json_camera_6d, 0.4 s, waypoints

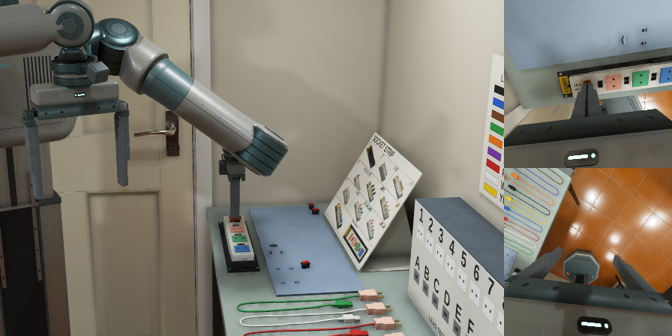R -277 26 1158, -1 95 30, -87 14 -47, 128. L -49 131 2062, 0 95 30, 12 30 -95, 3. Base. Camera 803, 1 -96 -30
{"right": {"position": [-0.277, 0.026, 1.158], "rotation": [0.494, 0.262, -0.829, -0.869, 0.141, -0.474], "gripper": 0.128}, "left": {"position": [-0.049, 0.131, 2.062], "rotation": [0.993, -0.031, 0.112, 0.116, 0.297, -0.948], "gripper": 0.003}, "base": [0.000, 0.000, 0.000]}

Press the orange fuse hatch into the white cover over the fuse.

{"right": {"position": [-0.277, 0.026, 1.158], "rotation": [0.494, 0.262, -0.829, -0.869, 0.141, -0.474], "gripper": 0.128}, "left": {"position": [-0.050, 0.139, 2.064], "rotation": [0.993, -0.031, 0.112, 0.116, 0.297, -0.948], "gripper": 0.000}, "base": [0.000, 0.000, 0.000]}
